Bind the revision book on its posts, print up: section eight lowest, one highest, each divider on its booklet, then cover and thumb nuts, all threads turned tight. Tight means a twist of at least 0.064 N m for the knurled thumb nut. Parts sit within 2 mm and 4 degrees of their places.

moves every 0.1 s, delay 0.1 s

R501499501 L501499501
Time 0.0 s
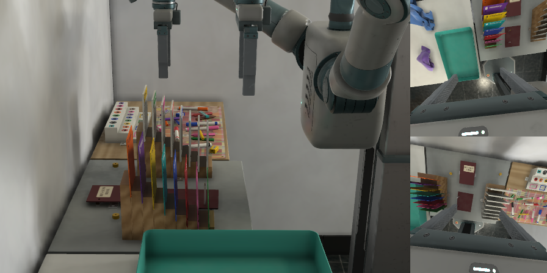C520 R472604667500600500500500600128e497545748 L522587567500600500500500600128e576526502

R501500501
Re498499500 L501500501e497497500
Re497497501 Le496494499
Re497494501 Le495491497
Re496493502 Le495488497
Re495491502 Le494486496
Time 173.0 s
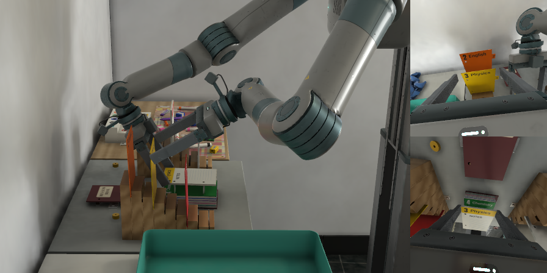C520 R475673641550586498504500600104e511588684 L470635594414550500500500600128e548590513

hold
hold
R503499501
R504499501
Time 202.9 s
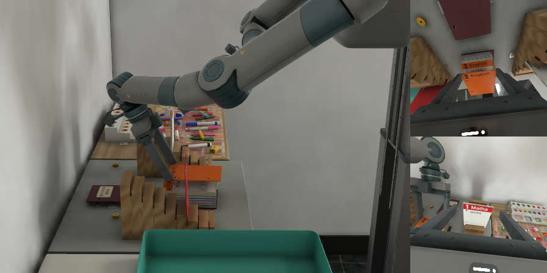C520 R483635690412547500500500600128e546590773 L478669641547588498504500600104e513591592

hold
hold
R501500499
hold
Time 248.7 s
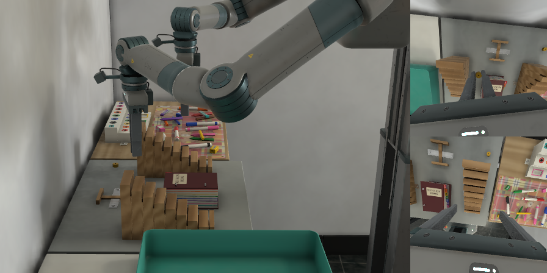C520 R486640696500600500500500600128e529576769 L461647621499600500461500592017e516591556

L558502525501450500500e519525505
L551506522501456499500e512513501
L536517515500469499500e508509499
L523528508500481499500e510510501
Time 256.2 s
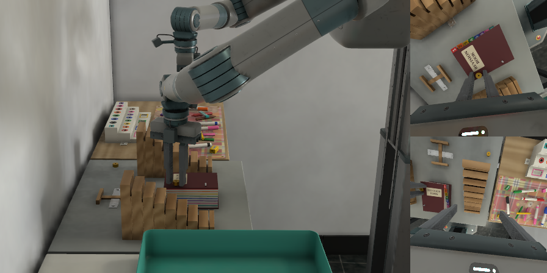C520 R486640696500600500500500600128e529576769 L481673630500600500599500485027e510580554

L501499499500426500500
L501499499500426500500
L501499499500425500500
L501500499500425500500
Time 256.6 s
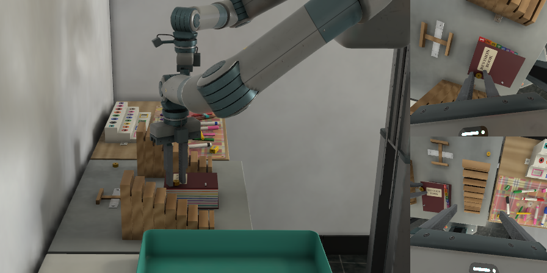C520 R486640696500600500500500600128e529576769 L481673630500600500576500565027e515588554

L501500500500425500500e517523505
L501500499500425500500
L501499499500425501500
L501499499499425501500
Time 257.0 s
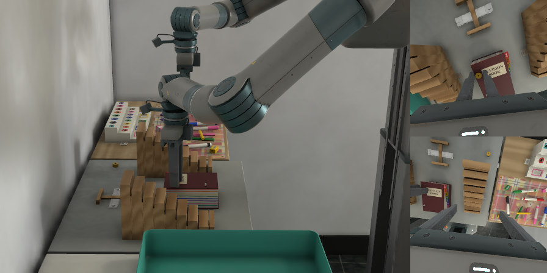C520 R486640696500600500500500600128e529576769 L481673630500600500488500599027e521596555

L501499499500425500500e519524511
L501499499500429500500
L501500499500449500500
hold
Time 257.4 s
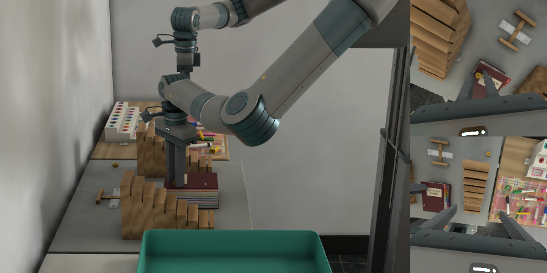C520 R486640696500600500500500600128e529576769 L481673630501600500421500561027e528604558

hold
hold
L501499500
hold
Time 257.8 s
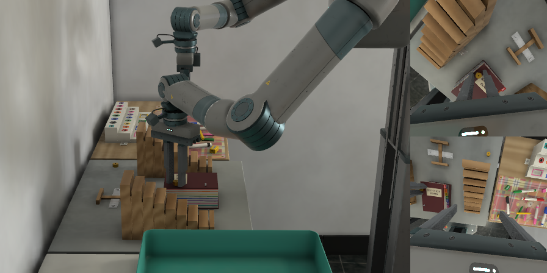C520 R486640696500600500500500600128e529576769 L481674630500600500416500554027e529604559

L501499500500513501485
L501499500500536501500
L501499499500557500500e481479491
L501499499500569500500
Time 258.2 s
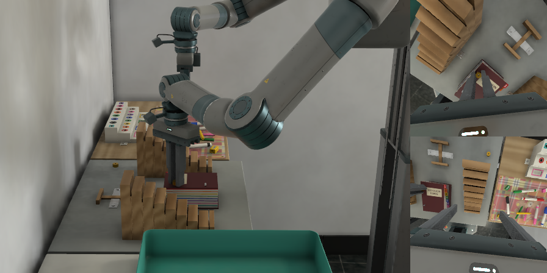C520 R486640696500600500500500600128e529576769 L481674630500600500437500578017e526602557

L501499499500573500500
L501499499500574500495
L500499499500575500500e479473496
L500499500500575500500
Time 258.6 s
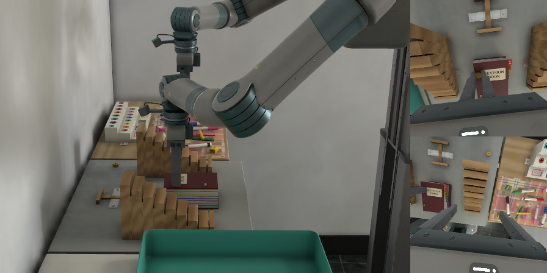C520 R486640696500600500500500600128e529576769 L481674630500600500528500596017e519593554

L500499500500575500500
L501499500500575500500
L501499500500575500500e482475501
L501499500500575500500
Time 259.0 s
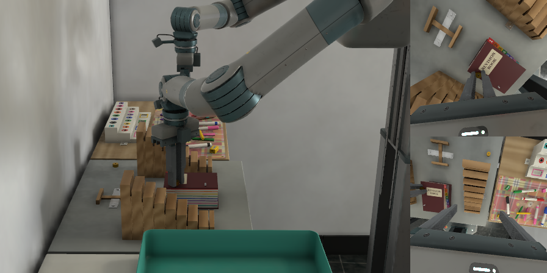C520 R486640696500600500500500600128e529576769 L481674630500600500591500541017e513585554

L501499500500575500500
L501499500500575500500
L501499500500575500500
L501499500500575500500e486478505
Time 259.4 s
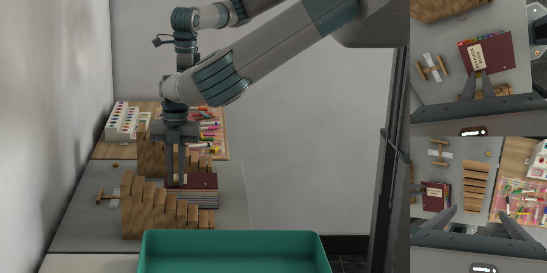C520 R486640696500600500500500600128e529576769 L481674630500600500594500466017e508577554

L501499500500575500500
L502499500500575500500
L502499500500574500500
L502499500500574500500e489480508
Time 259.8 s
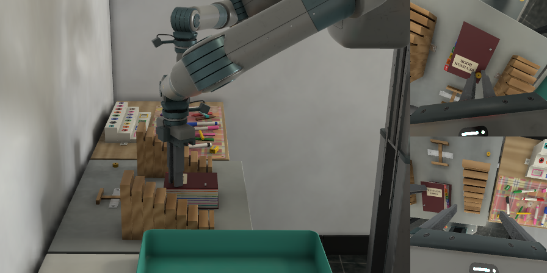C520 R486640696500600500500500600128e529576769 L481674630500600500535500406017e504570556

L502499500500575500500
L502499500500575500500
L502499499500575500500
L501499499500575500500
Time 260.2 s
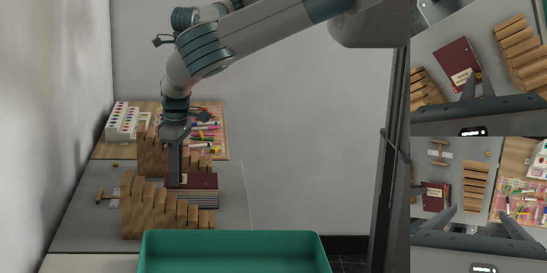C520 R486640696500600500500500600128e529576769 L481674630500600500452500413017e501564559

L501499499500562499500
L501499499500539500500
hold
hold
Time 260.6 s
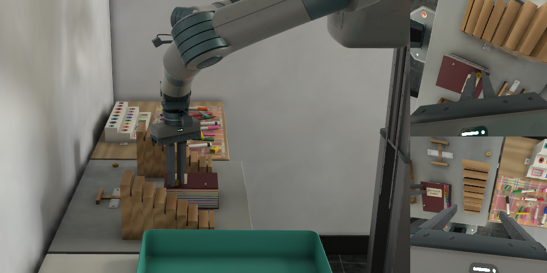C520 R486640696500600500500500600128e529576769 L481674630500600500413500451017e499561560

hold
hold
L501499499500476500510e501503500
L501499499500452500500
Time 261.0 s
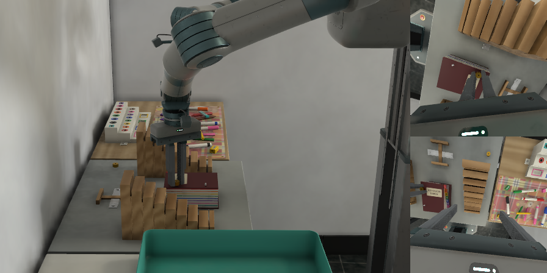C520 R486640696500600500500500600128e529576769 L481674630500600500415500447027e499561560

L501499499500433500500
L501499499500427500500
L501499499500426500500
L501499499500426500500e509518494
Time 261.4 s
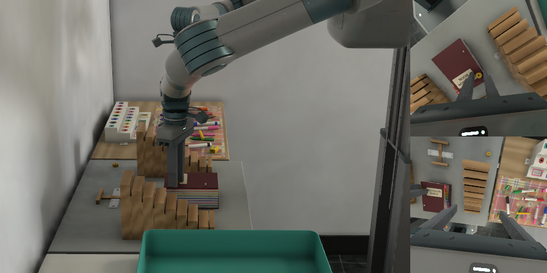C520 R486640696500600500500500600128e529576769 L481674630500600500490500401027e502566558

L501499499500425500500
L501499499500425501500
L501499499500425501500
L501499499500425501500e511520497
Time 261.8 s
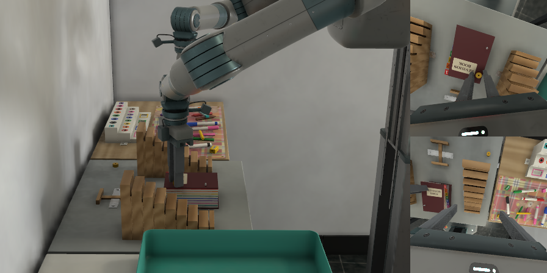C520 R486640696500600500500500600128e529576769 L481673630500600500561500421027e505573555

L501499499500425500500
L501499499500425500500
L501499499500425500500
L501499499500426500500
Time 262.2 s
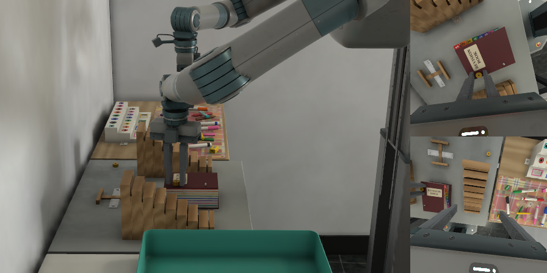C520 R486640696500600500500500600128e529576769 L481673630500600500600500495027e510580554

L501499500500426500500e513521501
L501499500500425500500
L501499500500425500500
L501500499500425500500
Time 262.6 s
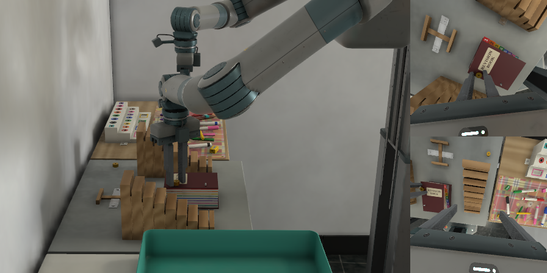C520 R486640696500600500500500600128e529576769 L481673630500600500568500573027e515587554

L501500499500425500500e516523505
L501499499500425501500
L501499499499425501500
L501499499500426500500
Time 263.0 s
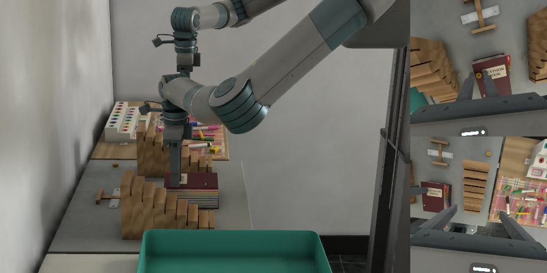C520 R486640696500600500500500600128e529576769 L481673630500600500488500599027e521595555

L501499499500426500500e519524511
L501499499500429500500
L501499500500449501500
L501500499500472501500
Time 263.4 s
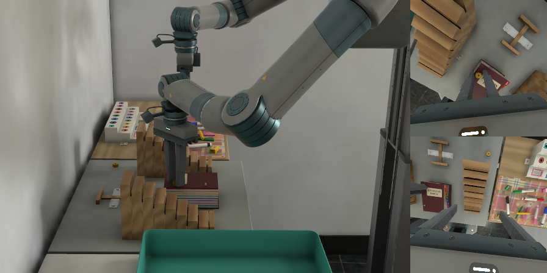C520 R486640696500600500500500600128e529576769 L481673630500600500418500558027e527603558

hold
L501499499
hold
hold
L501499500500524500485
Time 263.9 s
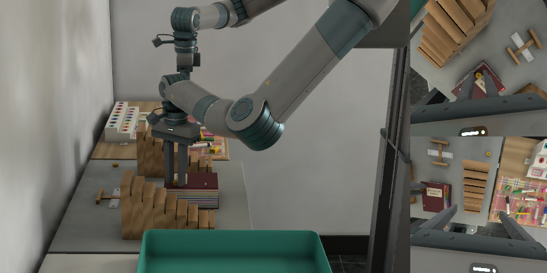C520 R486640696500600500500500600128e529576769 L481673630500600500416500554027e528604558

L501499500500549500500e483481493
L501499499500567500500
L501499499500573500500
L501499499500574500500
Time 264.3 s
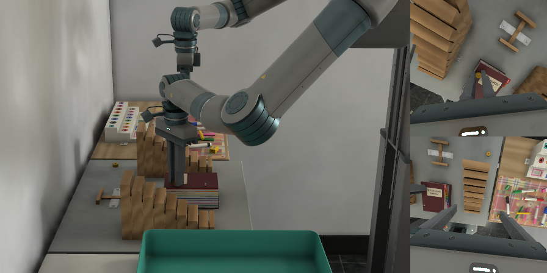C520 R486640696500600500500500600128e529576769 L481673630500600500464500593017e523598556

L501499499499575500500e478473496
L501499499499575500500
L501499499500575500500
L501499499500574500500
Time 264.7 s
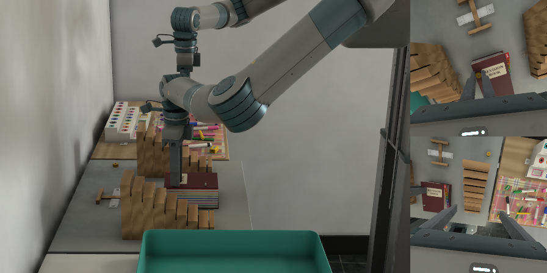C520 R486640696500600500500500600128e529576769 L481673630500600500548500587017e516589554

L501499499500574500500e482475501
L501499499500575500500
L501499499500575500500
L501499499500575500500
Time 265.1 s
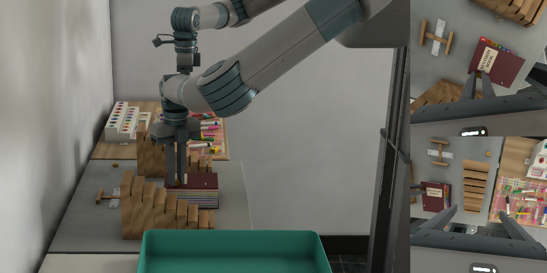C520 R486640696500600500500500600128e529576769 L481673630500600500595500530017e511581554

L501499499500575501500
L501499499500575501500e485477506
L501499499500575500500
L501499499500575500500
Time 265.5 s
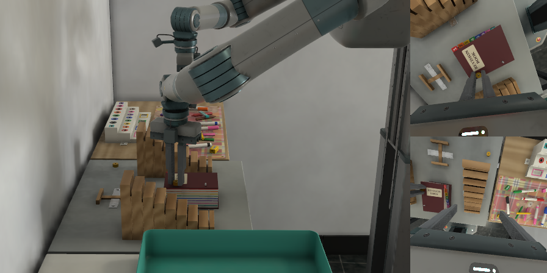C520 R486640696500600500500500600128e529576769 L481673630500600500585500447017e506574555

L501499499500575500500
L501499499500575501500
L501499499500575501500
L501499499500575500500e489480510
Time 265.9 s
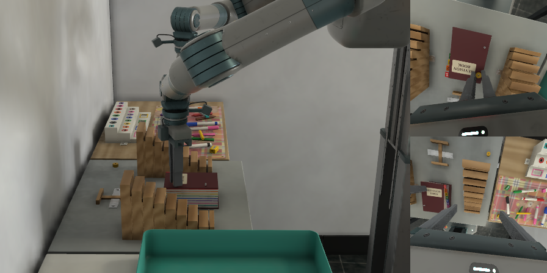C520 R486640696500600500500500600128e529576769 L481673630500600500514500401017e503568557

L501499499500575500500
L501499499500575500500
L501499499500570500500
L501499499500550500500
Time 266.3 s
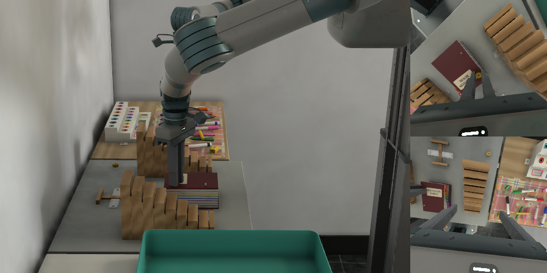C520 R486640696500600500500500600128e529576769 L481673630500600500433500425017e499561559

L501499499500527500500
hold
L501499499500503500500
hold
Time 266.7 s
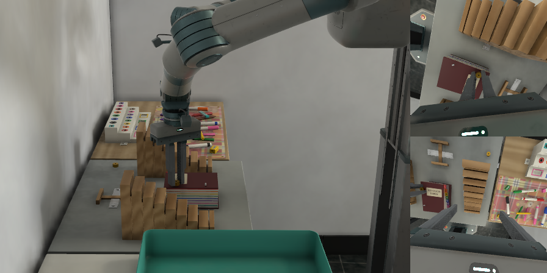C520 R486640696500600500500500600128e529576769 L481673630500600500413500452017e499560560

hold
L501499499500476500510
L501499499500452500500e504510497
L501499499500433500500
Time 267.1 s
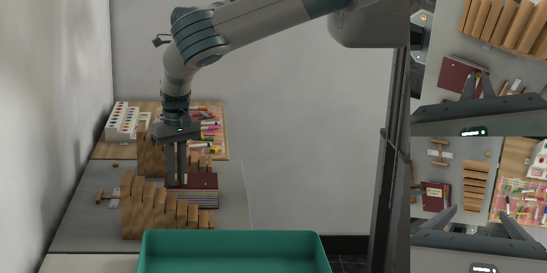C520 R486640696500600500500500600128e529576769 L481673630500600500419500441027e499561559

L501499500500427500500
L501499500500426500500
L500499499500426501500
L501500499500425501500e509519496
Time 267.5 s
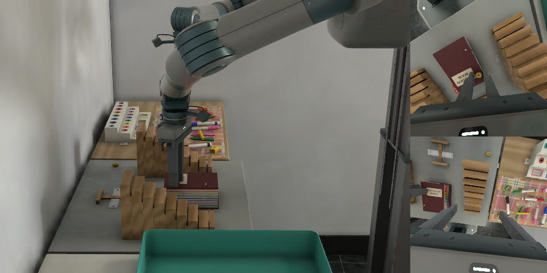C520 R486640696500600500500500600128e529576769 L481673630500600500489500401027e502567557

L501500499500425500500
L501499499500425500500
L501499499500425500500
L501499499500425500500
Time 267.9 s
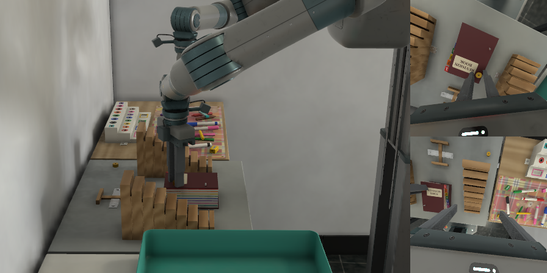C520 R486640696500600500500500600128e529576769 L481673630500600500576500435027e506574555

L501499499500425500500e512520498
L501500499500425500500
L501500500500425500500
L501500500500425500500
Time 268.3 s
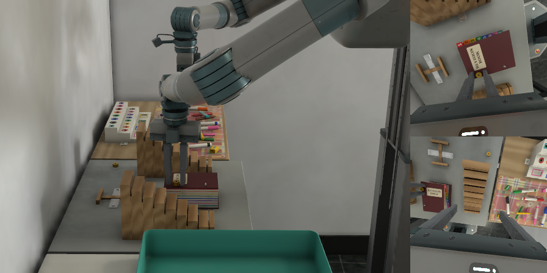C520 R486640696500600500500500600128e529576769 L481673630500600500600500506027e511581554

L501499499500425500500
L501499499499426500500e514522503
L501499499499426500500
L501499500500425500500
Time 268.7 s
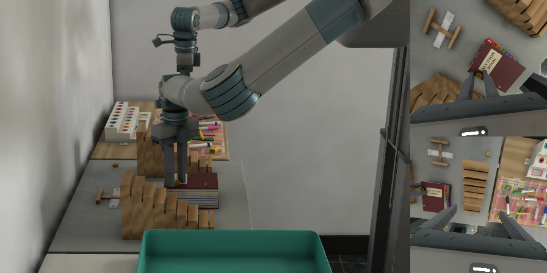C520 R486640696500600500500500600128e529576769 L481673630500600500560500580027e516589554

L501499500500425501500e517523505
L501500499500425501500
L501499499500425501500
L501500499500425500500
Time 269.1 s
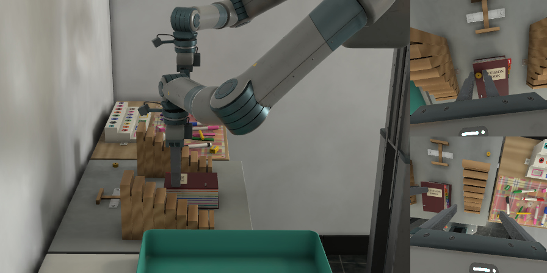C520 R486640696500600500500500600128e529576769 L481673630500600500478500597027e522597555

L501499499500429500500e518523511
L502500499500449500500
hold
hold
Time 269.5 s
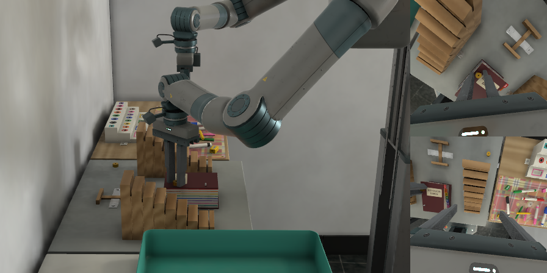C520 R486640696500600500500500600128e529576769 L481673630500600500417500556027e527603558

hold
hold
hold
L500499500500524500485
